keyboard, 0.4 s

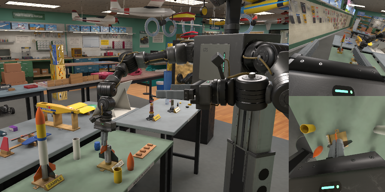R -213 521 1188, -8 99 -15, -88 0 47, 1. L 67 130 650, -91 7 40, 41 4 91, 110. Base. Camera 668, 0 22 98, 100 0 0

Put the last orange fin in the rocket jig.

R> a6 f4 w3 x1
